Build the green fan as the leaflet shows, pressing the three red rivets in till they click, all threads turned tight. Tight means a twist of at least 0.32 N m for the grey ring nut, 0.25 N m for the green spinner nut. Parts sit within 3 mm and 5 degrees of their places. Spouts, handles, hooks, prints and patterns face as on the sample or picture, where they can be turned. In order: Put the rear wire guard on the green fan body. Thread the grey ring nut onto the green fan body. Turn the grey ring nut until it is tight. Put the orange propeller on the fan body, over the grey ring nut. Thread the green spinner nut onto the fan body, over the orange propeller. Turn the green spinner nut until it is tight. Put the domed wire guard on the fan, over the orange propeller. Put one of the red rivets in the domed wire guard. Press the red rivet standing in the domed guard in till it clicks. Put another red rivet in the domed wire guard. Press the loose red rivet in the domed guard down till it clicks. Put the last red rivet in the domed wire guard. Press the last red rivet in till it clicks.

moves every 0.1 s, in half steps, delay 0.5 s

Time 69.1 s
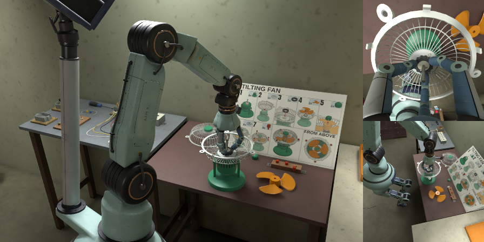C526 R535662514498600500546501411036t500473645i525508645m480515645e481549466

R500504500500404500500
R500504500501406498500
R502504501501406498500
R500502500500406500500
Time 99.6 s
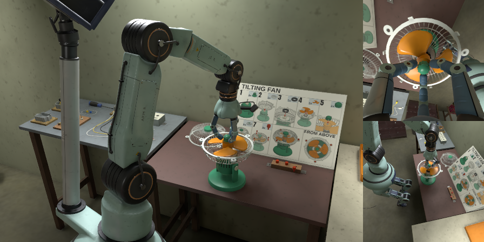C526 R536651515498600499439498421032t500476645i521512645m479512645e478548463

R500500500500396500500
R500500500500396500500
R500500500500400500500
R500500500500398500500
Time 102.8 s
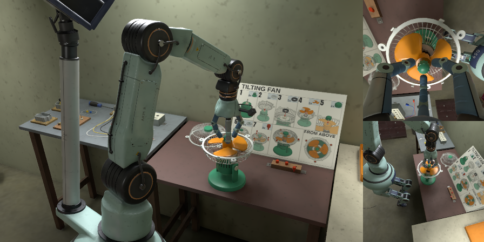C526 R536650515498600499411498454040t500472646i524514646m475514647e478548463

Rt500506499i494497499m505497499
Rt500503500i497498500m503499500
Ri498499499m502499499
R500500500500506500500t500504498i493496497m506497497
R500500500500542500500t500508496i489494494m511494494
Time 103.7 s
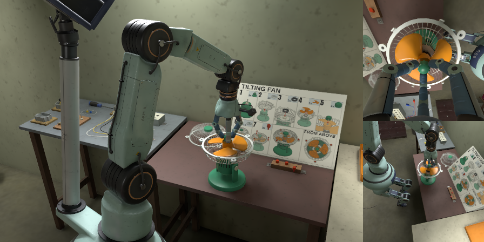C526 R536650515498600499411498455025t500480646i518510647m482510646e478548463

R500500500500604500500
R500498500500600500500i488496495
R500498500500604500500
R500500500500604500500
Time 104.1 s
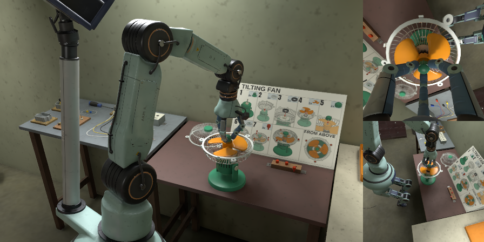C526 R536651515498600499400498504022t500481645i518509646m484510645e478548463

R500500500500604500500
R502498501500602500500
R502498501500602500500
R500500500500604500500
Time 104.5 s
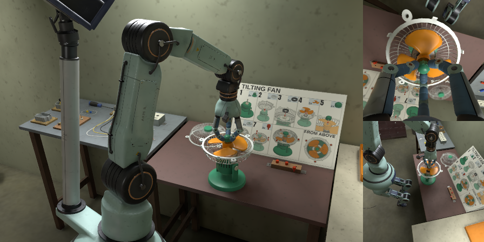C526 R536651515498600499432499573022t500481645i518509646m484510645e478548463

R500500500500604500500i487497494m509493495
R502498501500602500500
R502498501500602500500
R502498501500602500500
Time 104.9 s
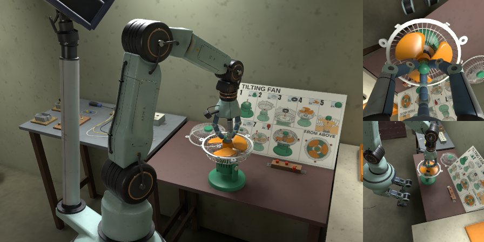C526 R536651515498600499503501600022t500481645i518509646m484509645e478548463

R500498500500600500500
R500498500500600500500
R502498501500602500500
R502498501500602500500
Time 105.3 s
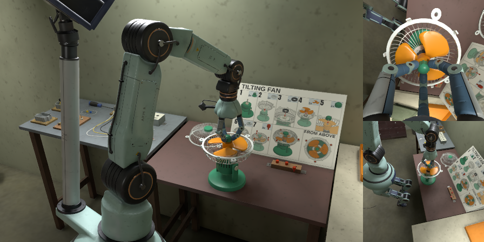C526 R536651515498600499573502568022t500481646i517509646m484509645e478548463

R500498500500602500500
R500498500500600500500t500508497i489496496m511494495
R500498500498604499500
R500498500498602499500
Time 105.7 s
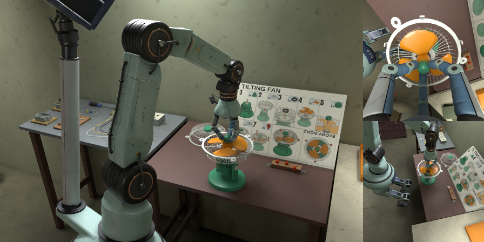C526 R536651515498600499600502507022t500481646i517509646m483509646e478548463

R500498500501602498500
R500498500501602498500
R500498500500604500500
R502498501500604500500
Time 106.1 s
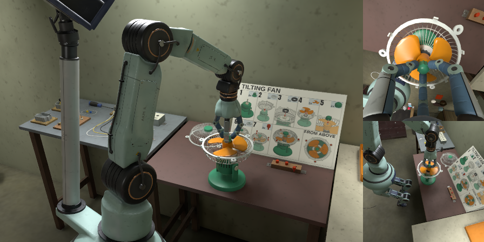C526 R536651515498600499569501427022t500481646i516510645m483509646e478548463

R500498500500594500500
R500498500500558500500
R500498500500522500500
hold
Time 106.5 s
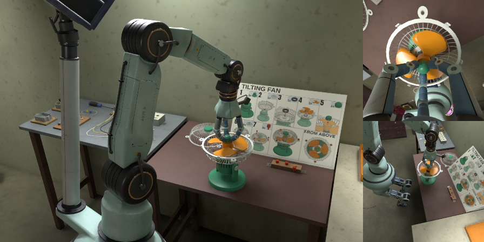C526 R536651515499600499499499400022t500481646i516510646m483509646e478548463

hold
hold
hold
Ri489495494m512494494
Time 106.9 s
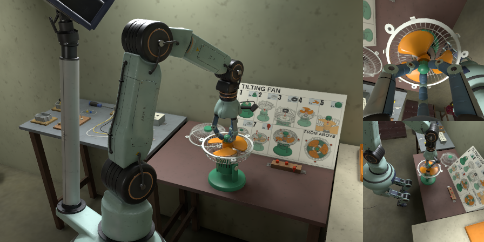C526 R536651515498600499439498421022t500481646i516510646m483509646e478548463

hold
R500496500
hold
hold
Rt500505498i491496496m509495496
Rt500502499i497499499m503498499
Rt500499500i501501500m499501500
Rt500497500i503502500m497502500
Rt500495500i504502500m496502500
Rt500493500i505503500m495503500
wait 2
R500502500500492500500t500499501
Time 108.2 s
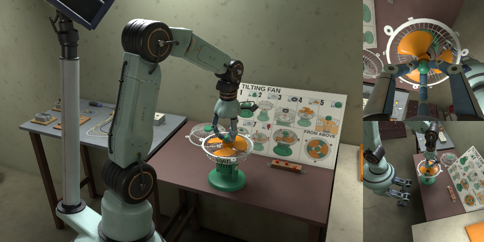C526 R536651515498600499438498422024t500480646i518511647m482510647e478548463

R500502500500456500500i501500500
R500502500500418500500
R498500499500402500500
R498500499500398500500
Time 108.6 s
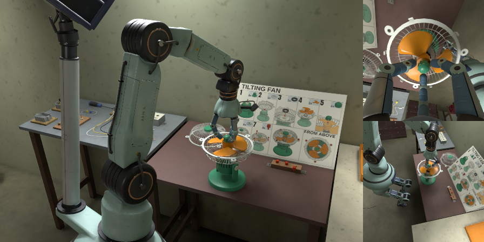C526 R536650515499600499438498422036t500474646i522513647m477513647e477548463

R500500500500396500500
R502500501500396500500
R500500500500398500500
R500500500500398500500
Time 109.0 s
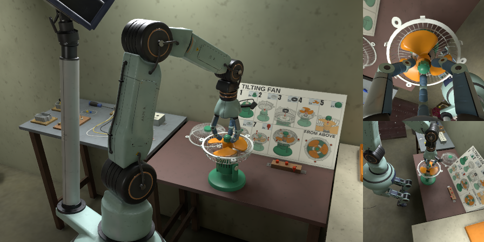C526 R536651515499600499466499406039t500473647i524514647m476514647e478548463

R500500500500400500500
R500500500500398500500
R500500500500396500500
R500500500500398500500
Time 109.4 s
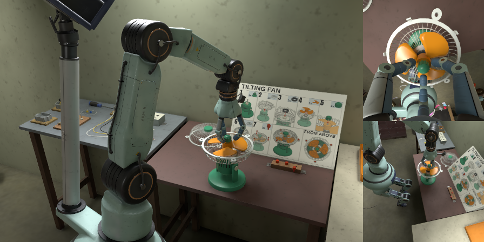C526 R536651515499600499542500409039t500473647i524514647m476514647e478548463

R500500500500398500500
R500500500500398500500
R500500500500396500500
R500500500500396500500
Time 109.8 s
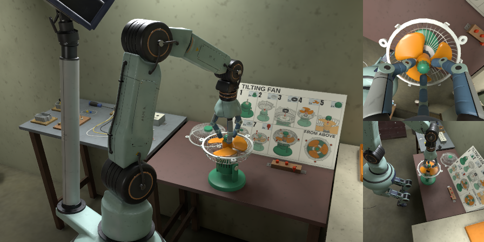C526 R536651515499600499594501465039t500473647i524514647m476514647e477548463

R500500500500400500500
R500500500498396499500
R500500500498396499500
R500500500500396500500
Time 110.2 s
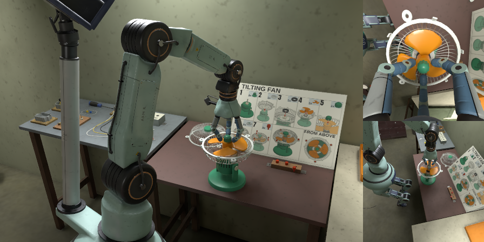C526 R536651515499600499591501540039t500473647i524514647m476514647e477548463

R500500500500398500500
R500500500500400500500
R500500500500396500500
R500500500500398500500
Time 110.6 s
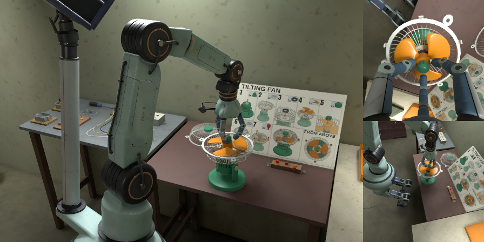C526 R536651515499600499536501593039t500473647i524514647m476514647e477548463

R500500500500398500500
R500500500500396500500
R500500500498398499500
R500500500498396499500
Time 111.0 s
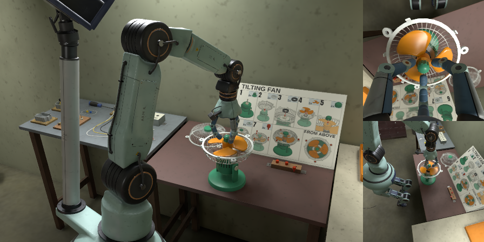C526 R536651515499600499459500591039t500473647i524514647m476514647e477548463

R500500500500396500500
R500500500502404501500
R500500500500440500500
hold
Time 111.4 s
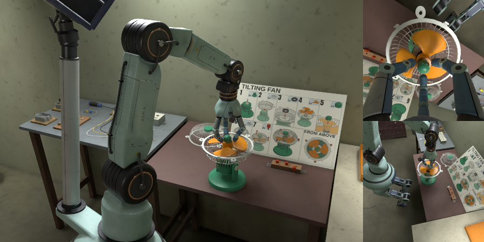C526 R536651515498600499407499537039t500473647i524514647m476514647e478548463

R500500500500498500500
hold
hold
hold
